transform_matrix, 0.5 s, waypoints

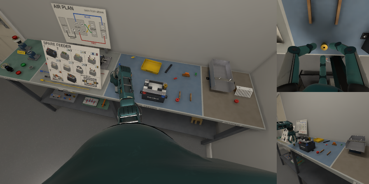R 609 42 921, 0 0 -100, -76 -65 0, 42, tips 0 -29 152, 26 15 153, -25 14 152. Base. Camera 98 -10 1688, 51 -8 -86, -16 -99 0
matrix: 0.650 -0.760 0.001 0.609 -0.760 -0.650 -0.003 0.042 0.003 0.002 -1.000 0.921; gripper: 0.042; thumb: 0.000 -0.029 0.152; index: 0.026 0.015 0.153; middle: -0.025 0.014 0.152
base: 0.000 0.000 0.000

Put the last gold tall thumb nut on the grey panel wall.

matrix: 0.642 -0.767 0.002 0.600 -0.767 -0.642 0.006 0.042 -0.003 -0.006 -1.000 0.895; thumb: 0.000 -0.028 0.152; index: 0.025 0.015 0.153
